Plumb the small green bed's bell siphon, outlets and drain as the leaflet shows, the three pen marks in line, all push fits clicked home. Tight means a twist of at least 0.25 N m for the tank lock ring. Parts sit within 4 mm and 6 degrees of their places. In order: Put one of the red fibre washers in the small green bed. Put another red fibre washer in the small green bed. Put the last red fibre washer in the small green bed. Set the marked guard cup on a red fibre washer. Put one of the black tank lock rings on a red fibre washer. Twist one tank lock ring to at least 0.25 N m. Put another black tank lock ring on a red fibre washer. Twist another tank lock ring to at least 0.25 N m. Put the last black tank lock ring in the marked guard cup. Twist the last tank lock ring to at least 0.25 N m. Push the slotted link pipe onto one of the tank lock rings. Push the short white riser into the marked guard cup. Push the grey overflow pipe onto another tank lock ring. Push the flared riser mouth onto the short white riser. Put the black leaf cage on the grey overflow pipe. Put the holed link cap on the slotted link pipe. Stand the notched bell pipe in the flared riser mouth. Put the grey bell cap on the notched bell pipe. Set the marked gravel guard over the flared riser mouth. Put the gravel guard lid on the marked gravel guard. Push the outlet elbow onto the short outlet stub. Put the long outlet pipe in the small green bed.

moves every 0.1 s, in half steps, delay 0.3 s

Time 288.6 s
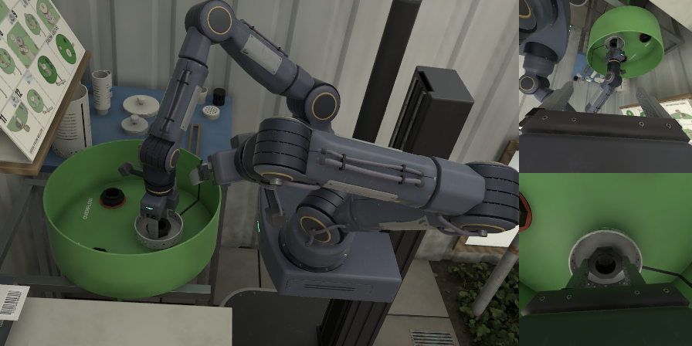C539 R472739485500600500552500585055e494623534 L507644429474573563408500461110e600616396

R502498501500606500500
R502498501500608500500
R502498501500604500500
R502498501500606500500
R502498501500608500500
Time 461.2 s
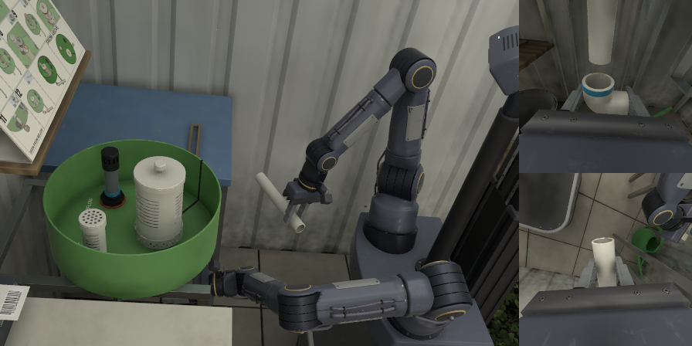C539 R561763526482598491414480453032e620647553 L470802488402522497497501600064e556740436

L499494498
hold
R500500500501500502500
hold
R502498501 L500498500
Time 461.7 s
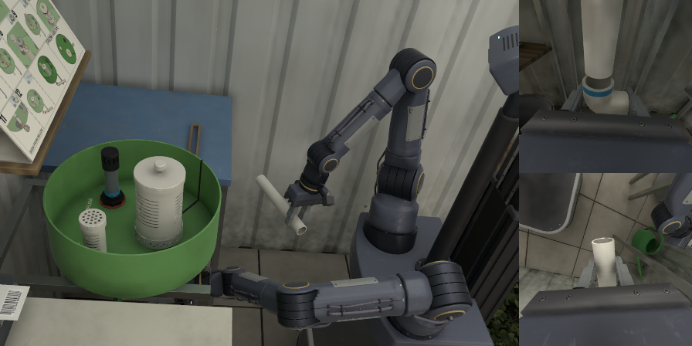C539 R562763525482598491414480453032e620647553 L466802488402521497497500600064e556741437

hold
hold
hold
L500494500
L500492500
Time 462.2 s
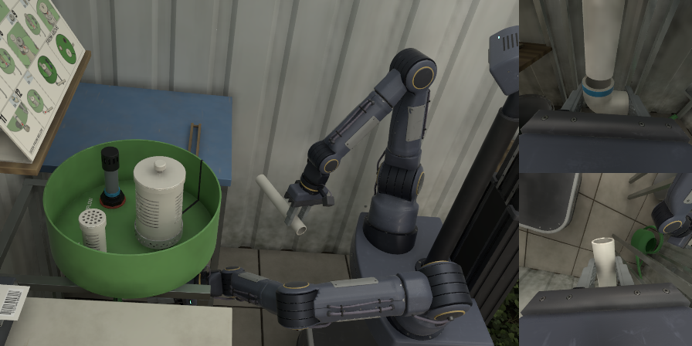C539 R562763525481598491415479452032e621647553 L466802488402521497497500600064e556741438

L500486500
L502482501498502499500
L502478501
L500478500500500500500
L500486500
L502494501
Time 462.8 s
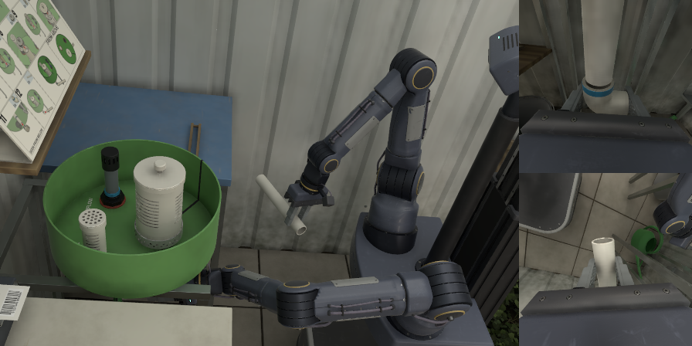C539 R562763525481598491415479452032e621647553 L465798488402522497498501600064e556738437

hold
hold
L501482498
L501468498
L500460500
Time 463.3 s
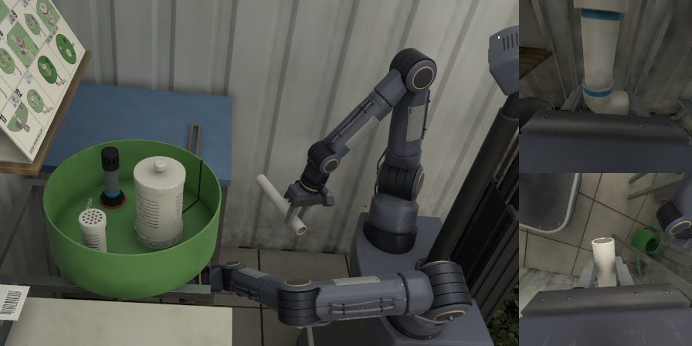C539 R562763525481598491415479452032e621647553 L465797488402522497497500600064e556737436

L502464501
L502464501
hold
hold
R504498499
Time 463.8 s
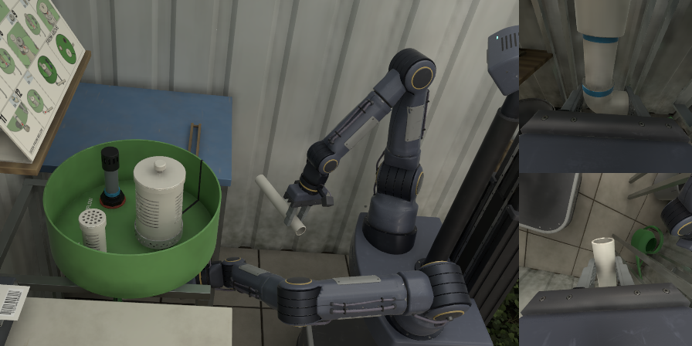C539 R561763525481598491414479453032e621647553 L465793488403523498497500600064e556733435

L502468501
L502482501
L502498501
L502502501
hold
hold
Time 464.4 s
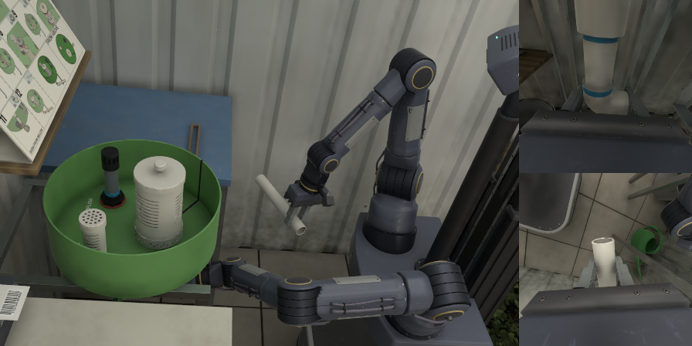C539 R562763525481598491415479452032e621647553 L465793488403522497497500600064e556734435

hold
L502500499499500502520
L506498500
L527494499
L556490499
L589478493498504499500
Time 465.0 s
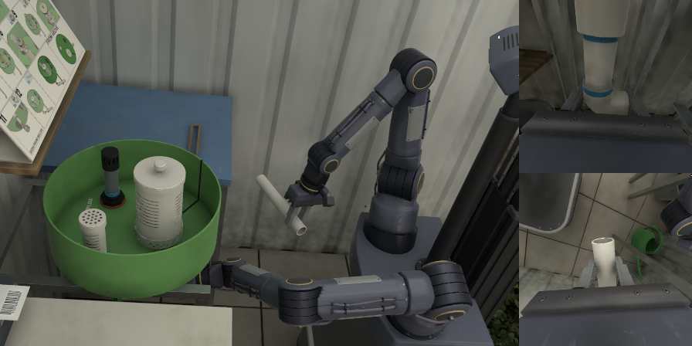C539 R562763525481598491415479452032e620647552 L465793488403522497497500600064e556734435

R501498498 L597468485499508496500
R497504487497496503500 L598456477500512494500e518434441
R495512472494492507500e484504489 L595446472498516491500e526422435
R492520454489488511500e472504482 L588436466496518491500e539412428
R487526440486484515500 L577428461499518489500
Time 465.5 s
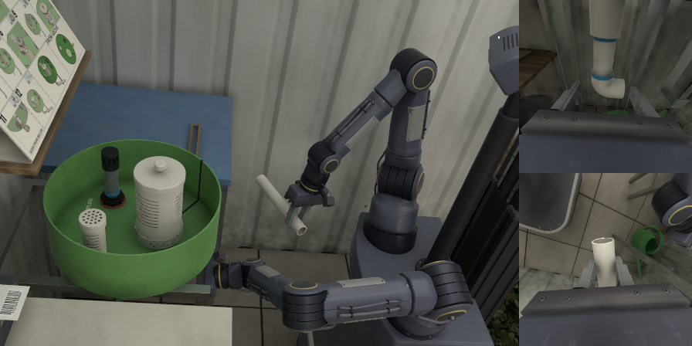C539 R561763524481598490415478452032e620648552 L486786485403525503503500600084e559724424

R484532429483482518500 L571426460499520487500
R481536418480480521500 L570420457499520487500
R476538413479478523500 L568418457501516490500
R474536414477480525500 L564416456501510490500
R469534417477482525500 L557416460501504488500
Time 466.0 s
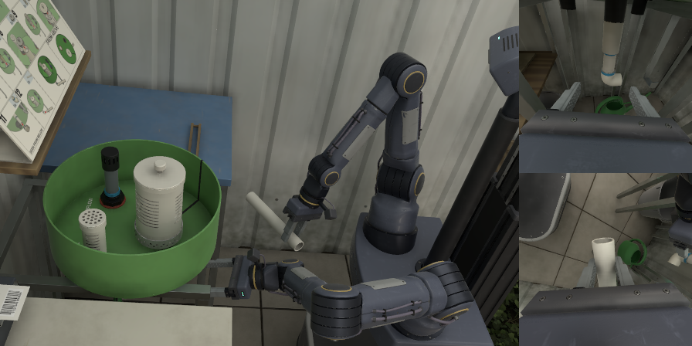C539 R558771507470592474427460444032e608651547 L507768475408534519520501598084e574699405

R464534420477482525500 L550418462503498490500
R458534420476484527500e406568478 L538430467504492493500
R450530424476486527500e414574474 L525448476504490495500
R437526435476492527500e423576477 L511470489
R427520451476500527500e432574483
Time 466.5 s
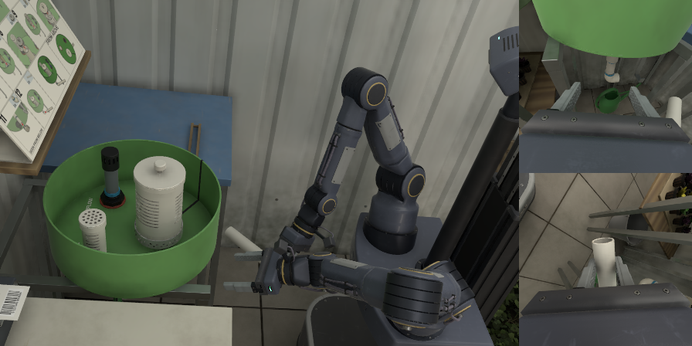C539 R550781487459578452446437443032e584665543 L520749465412541522523497597084e601672400

R414512474479508525500e446566491 L502498501
R405502497483516522500
R403494519487522517500
R406488532489528511500
R408488541491532510500
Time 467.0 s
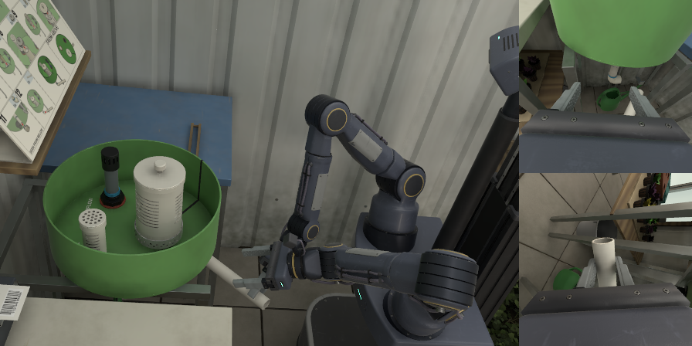C539 R530786474444556439464417458032e568682539 L522744463412543519519495598084e606668401

R409488543491536510500
R417490545493538509500e495514482
R427492546494538507500e497512474
R435494546496538505500
R443498549499540504500
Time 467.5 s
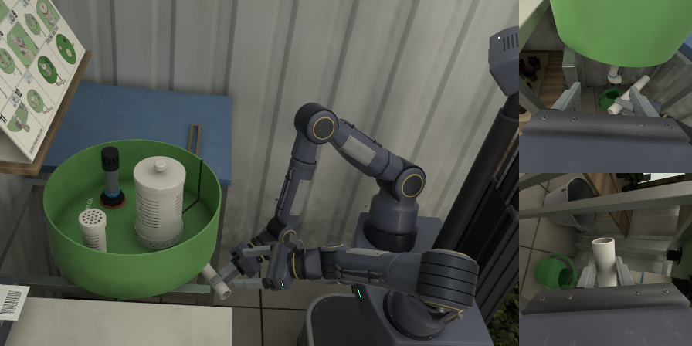C539 R503784484422543455463410478032e565687539 L522744463412542519519496598084e606668401

R454500545499540502500
R461500545500540500500
R464502548501538498500
R461502551501538496500
R449504550502532494500
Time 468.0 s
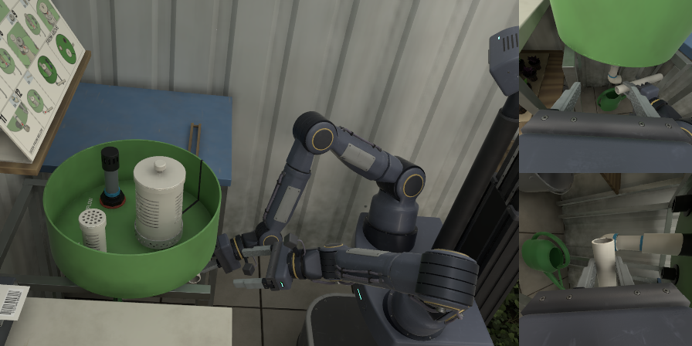C539 R490784495410541482460409492032e564690531 L522743463412542519519496598084e606668401

R440506546500522492500
R438518529501504490500
R448530508501486490500
R469542500500484492500
R486548498499490496500
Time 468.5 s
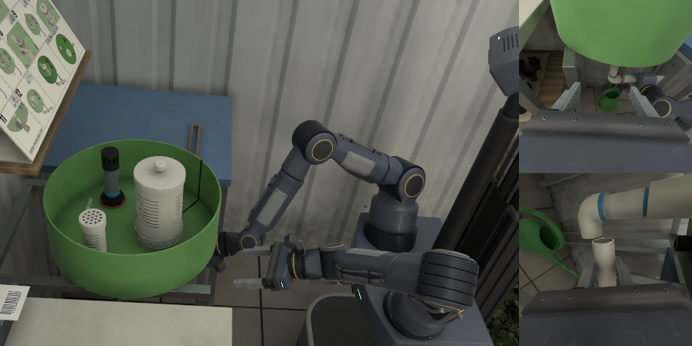C539 R474787508412547506453412503032e563694529 L522743463412542519519496598084e606668401

R499532498
R502510501500498500500
hold
hold
hold
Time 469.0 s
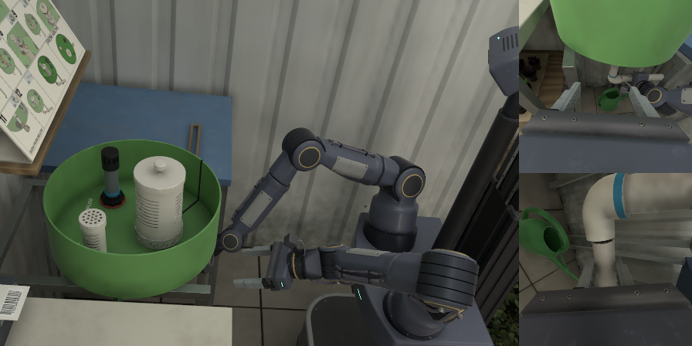C539 R469796508413550499450413500032e559702532 L522744463412542519519496598084e606668401

hold
hold
R499498502
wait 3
R506498500
R509496496502500501500
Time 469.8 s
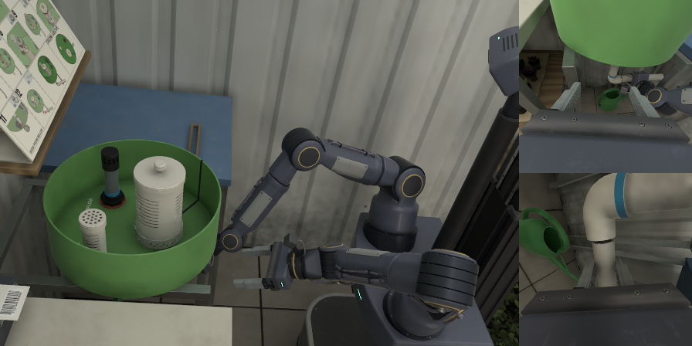C539 R469795508414550499450414499032e559702532 L522743463412542519519496598084e606668401

R507496490
R501498488
R498500493
R496502493
R493502494
R495500496
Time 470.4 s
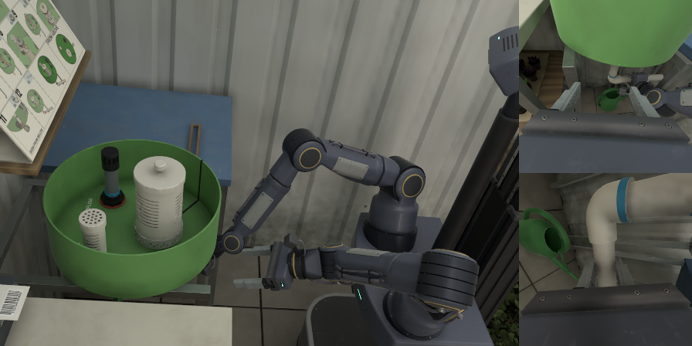C539 R470795506413550499450413499032e559702531 L522743463412542519519496598084e606668401

R499500498
R502498494
R503498497
hold
R502498501
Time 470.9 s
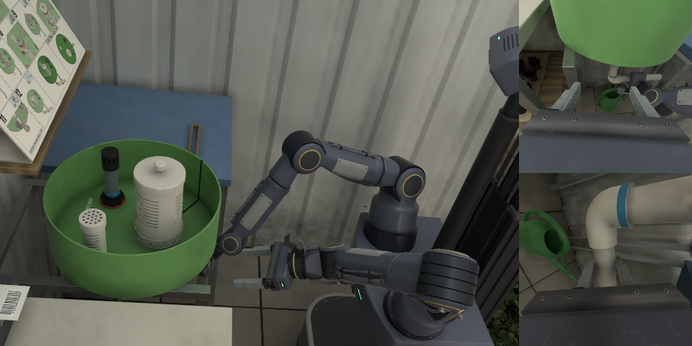C539 R469796504413550499450413499032e559703530 L522744463412542519519496598084e606668401

hold
R501498498
R502498486
R503498474e506504472
R501498480
hold
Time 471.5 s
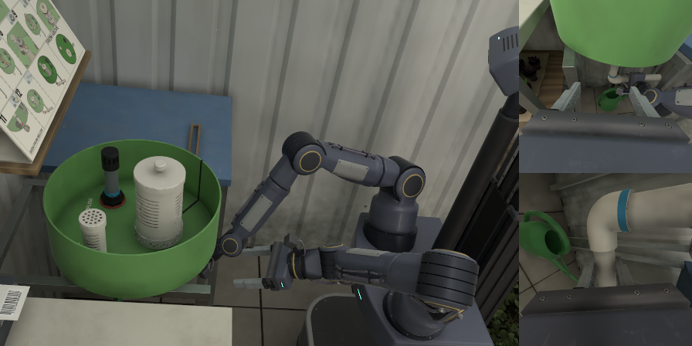C539 R469796503414550499450413499032e559703528 L522743463412542519519496598084e606668401

R502498501
hold
R502498501500500500521
hold
hold
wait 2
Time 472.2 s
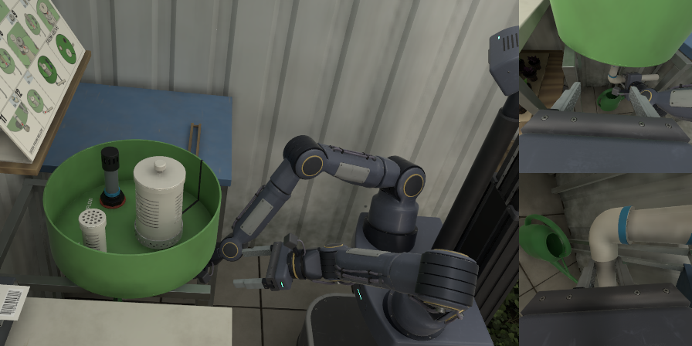C539 R470796500414550499450414499032e560703526 L522744463412542519519496598084e606668401

hold
R504496501
R520488501
R544478500
R567470498
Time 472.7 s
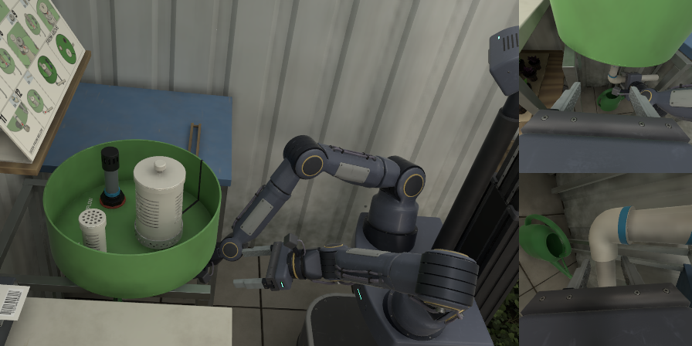C539 R470795500414550499450414498053e560703526 L522744463412542519519496598084e606668401

R585466499
R597466496
R604470493
R602476493
R602482491e530464483
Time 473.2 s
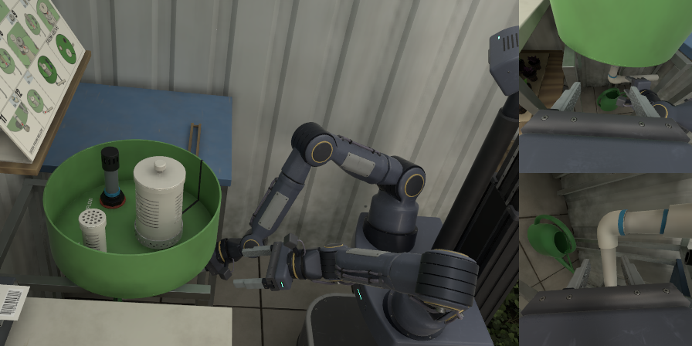C539 R489788499413550499450413498053e565690527 L522743463412542519519496598084e606668401

R596486491e529472479
R583490492e524478480
R564492493
R541494495
R523498500
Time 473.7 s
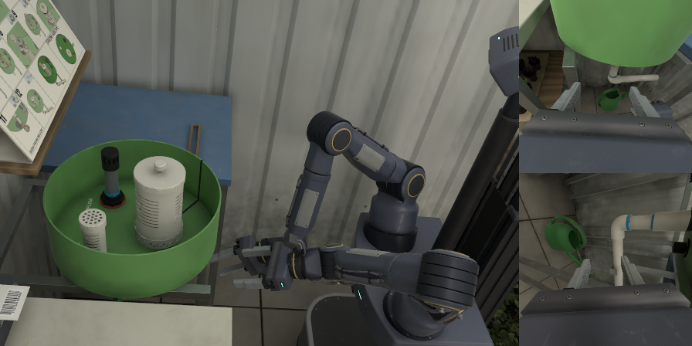C539 R514784497414550499450414498053e573681523 L522744463412542519519496598084e606668401

hold
hold
hold
hold
hold
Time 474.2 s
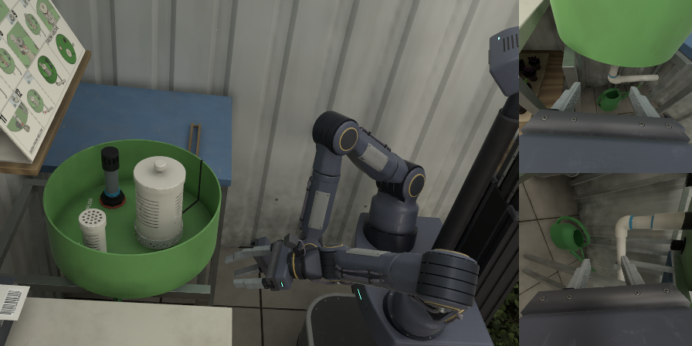C539 R520783497414550499450413498053e574679522 L522743463412542519519496598084e606668401

hold
hold
hold
hold
hold
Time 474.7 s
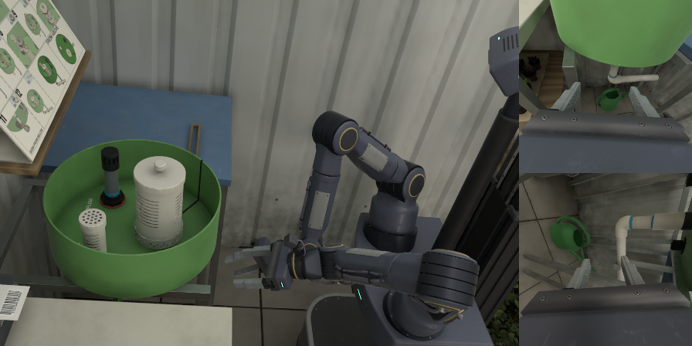C539 R520783497414550499450414498053e574680522 L522743463412542519519496598084e606668401

hold
hold
hold
hold
hold
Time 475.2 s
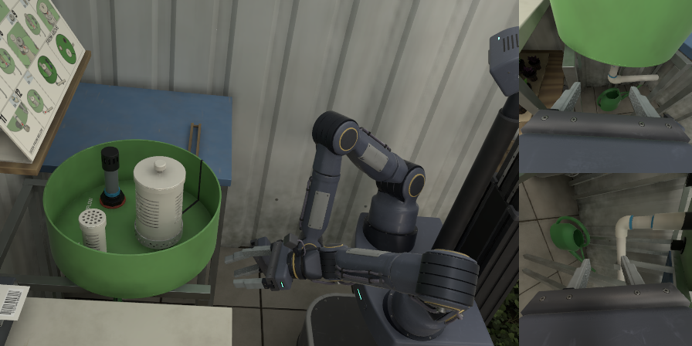C539 R520783497414550499450414498053e574680522 L522743463412542519519496598084e606668401

done
